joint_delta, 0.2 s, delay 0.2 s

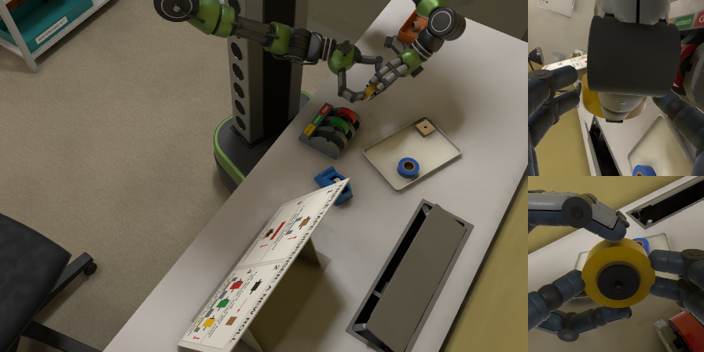R joints -60 -31 93 38 30 77, 361 -31 144, 96 5 -26, -1 -97 -23, 45, tips 0 -31 131, 12 32 133, -12 31 132. L joints -9 -11 94 38 -89 -76, 360 -26 144, 0 -97 -23, -26 23 -94, 62, tips 0 40 145, 12 -39 147, -12 -39 147. Torso joints 726. Base. Camera 888 -790 1127, -42 33 -85, 61 79 0

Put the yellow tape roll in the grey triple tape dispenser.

R500500500500500500485t500514494i500488496m500489496 L498500500500502502487t500493500i500506500m500505500
